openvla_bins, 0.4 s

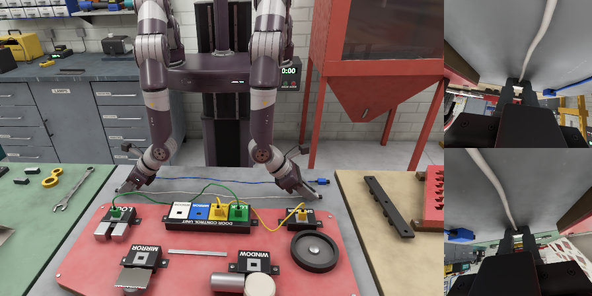R -324 134 953, -68 59 44, -10 52 -85, 19. L 276 142 886, 74 61 28, 11 -52 85, 19. Base. Camera 618, -5 -85 -52

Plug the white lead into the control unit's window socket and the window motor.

133 112 114 114 150 121 0 119 111 108 117 105 130 0 128 128 128
